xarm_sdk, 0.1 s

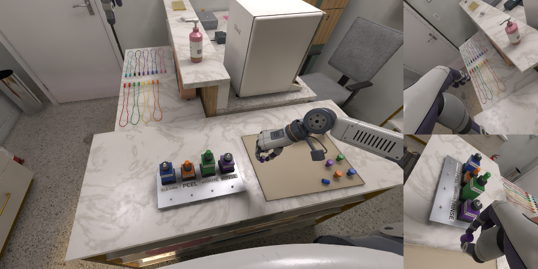R 412 -301 139, 0 0 -100, 34 94 0, 5, tips 15 32 124, 16 59 126, 7 45 63, -10 42 56, -22 42 51. L 620 81 560, 0 0 -100, -100 0 0, 96, tips 15 12 123, 21 -106 124, 4 -106 125, -13 -107 122, -28 -104 102. Base. Camera 125 -16 688, 62 -13 -77, -20 -98 0
right.set_servo_cartesian([411.8, -300.7, 138.9, 180.0, 0.1, 160.1])
right.set_gripper_position(44)
right.move_thumb(15.0, 31.8, 124.2)
right.move_index(15.7, 58.8, 125.6)
right.move_middle(6.6, 44.8, 63.3)
right.move_ring(-9.9, 41.9, 56.2)
right.move_little(-21.7, 41.6, 50.7)
left.set_servo_cartesian([619.6, 80.6, 560.0, -180.0, 0.0, -90.0])
left.set_gripper_position(850)
left.move_thumb(15.1, 12.0, 123.1)
left.move_index(21.1, -105.7, 124.2)
left.move_middle(4.0, -106.2, 125.3)
left.move_ring(-12.5, -106.9, 121.5)
left.move_little(-28.1, -104.4, 102.2)
base.move(0.0, 0.0, 0.0)

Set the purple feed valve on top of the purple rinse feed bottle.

right.set_servo_cartesian([432.0, -257.9, 158.9, 179.8, 0.0, 160.1])
right.set_gripper_position(0)
right.move_thumb(16.3, 47.5, 119.3)
right.move_index(17.9, 44.4, 120.6)
right.move_middle(6.6, 44.8, 63.2)
right.move_ring(-10.4, 41.5, 56.7)
right.move_little(-21.0, 41.0, 51.1)
left.set_servo_cartesian([619.7, 80.5, 559.8, -180.0, 0.0, -90.0])
base.move(0.0, -0.1, 0.0)
